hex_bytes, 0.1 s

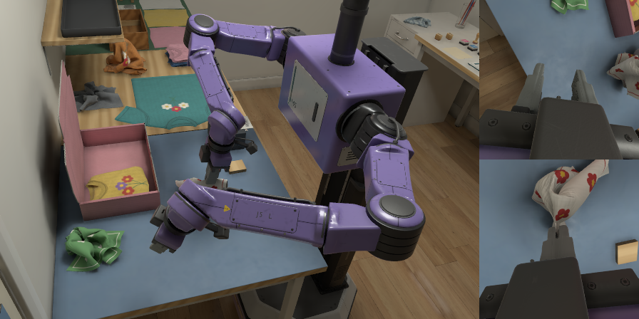R -26 776 830, -17 99 3, -28 -7 96, 2. L -117 700 553, -36 87 33, 30 -22 93, 40. Base. Camera 896, 5 64 76, 100 -7 0

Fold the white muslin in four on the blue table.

7F075D8797E27BF7F4FFF800800800800800800930800800800
